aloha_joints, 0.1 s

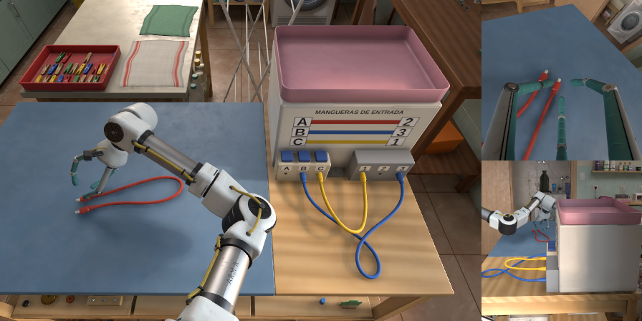R joints 71 29 -57 97 99 -78 47, 598 79 47, -16 69 -71, 98 22 0, 40, tips 0 -27 200, 22 13 199, -23 13 200. Torso joints 259. Camera 90 -315 771, 61 -7 -79, -12 -99 0
[1.237, 0.504, -0.988, 1.692, 1.733, -1.362, 0.822, 0.23, 0.000, -0.027, 0.200, 0.022, 0.013, 0.199, -0.023, 0.013, 0.200, 0.259]

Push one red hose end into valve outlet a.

[1.214, 0.496, -0.999, 1.676, 1.716, -1.349, 0.795, 0.23, 0.000, -0.027, 0.200, 0.023, 0.013, 0.199, -0.023, 0.013, 0.200, 0.259]
